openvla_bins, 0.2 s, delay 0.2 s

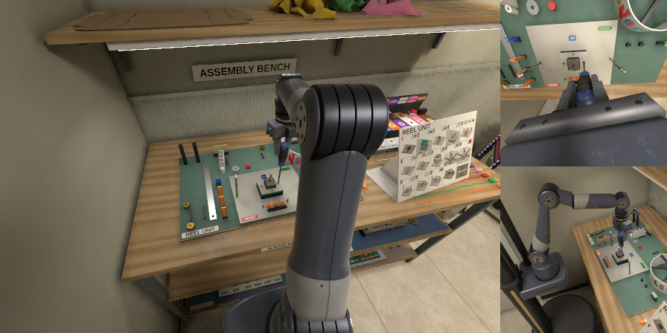R 112 -59 722, 0 73 69, 88 -33 34, 31. Base. Camera 688, 0 -72 -70

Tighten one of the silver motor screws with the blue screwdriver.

131 129 127 128 191 188 50 128 128 128
